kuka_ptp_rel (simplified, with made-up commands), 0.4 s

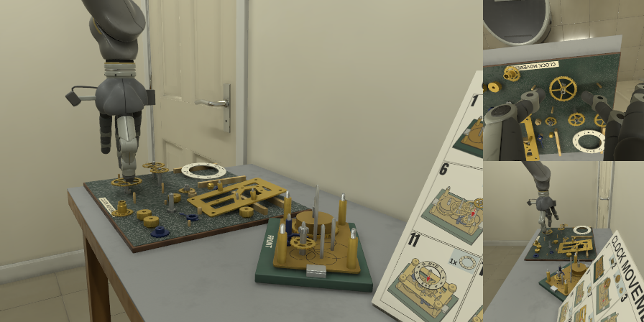R joints -60 45 -17 104 10 40 -64, 431 391 72, 0 0 -100, 10 100 0, 68, tips 0 -47 176, 30 125 157, 0 45 178, -30 122 160. Torso joints 877. Base. Camera 267 -438 267, 45 86 -22, 89 -46 1

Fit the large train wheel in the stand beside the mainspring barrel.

PTP_REL {A1 0.98, A2 2.61, A3 1.23, A4 -0.63, A5 1.23, A6 -2.49, A7 0.21}
GRIP(70.0)
